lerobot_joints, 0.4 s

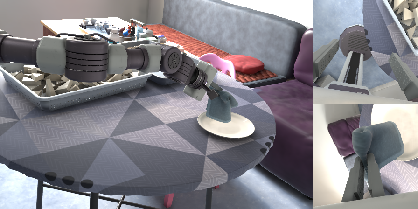R joints 65 97 -74 62 -24 -2 9, 426 -889 892, 65 -57 -50, -38 33 -86, 9. L joints 157 2 -124 111 -34 53 -155, 377 -13 1018, 0 0 -100, 0 -100 0, 104. Torso joints 556. Camera -692 -863 1347, 89 14 -43, 20 -98 10
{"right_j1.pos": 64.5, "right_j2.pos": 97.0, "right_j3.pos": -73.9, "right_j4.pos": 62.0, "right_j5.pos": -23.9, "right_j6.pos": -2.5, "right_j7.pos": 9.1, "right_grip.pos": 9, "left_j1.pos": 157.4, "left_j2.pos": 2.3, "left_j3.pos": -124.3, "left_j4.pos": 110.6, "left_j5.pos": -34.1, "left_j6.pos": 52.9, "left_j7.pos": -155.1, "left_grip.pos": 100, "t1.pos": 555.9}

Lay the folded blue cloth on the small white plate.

{"right_j1.pos": 63.4, "right_j2.pos": 83.2, "right_j3.pos": -74.1, "right_j4.pos": 45.9, "right_j5.pos": -14.5, "right_j6.pos": -16.1, "right_j7.pos": 11.9, "right_grip.pos": 5, "left_j1.pos": 157.4, "left_j2.pos": 2.3, "left_j3.pos": -124.2, "left_j4.pos": 110.6, "left_j5.pos": -34.1, "left_j6.pos": 52.9, "left_j7.pos": -155.1, "left_grip.pos": 100, "t1.pos": 555.9}
